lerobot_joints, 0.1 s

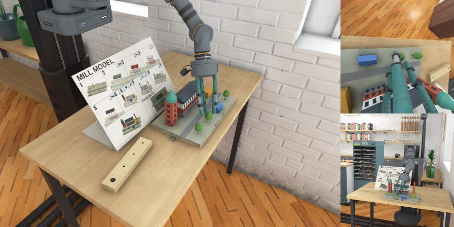R joints -10 1 77 63 140 -37 -166, 772 -1 64, 34 -35 -87, 63 -61 49, 43. Torso joints 891. Base. Camera 1069 -730 650, -43 66 -61, 84 54 0
{"j1.pos": -10.2, "j2.pos": 0.8, "j3.pos": 77.1, "j4.pos": 63.3, "j5.pos": 140.2, "j6.pos": -37.0, "j7.pos": -165.8, "grip.pos": 34, "t1.pos": 891.3, "forward.pos": 0.0, "left.pos": 0.0, "turn_left.pos": 0.0}

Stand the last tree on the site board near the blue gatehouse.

{"j1.pos": -10.9, "j2.pos": 0.7, "j3.pos": 72.8, "j4.pos": 68.7, "j5.pos": 138.8, "j6.pos": -36.7, "j7.pos": -163.4, "grip.pos": 34, "t1.pos": 891.4, "forward.pos": 0.0, "left.pos": 0.0, "turn_left.pos": 0.0}
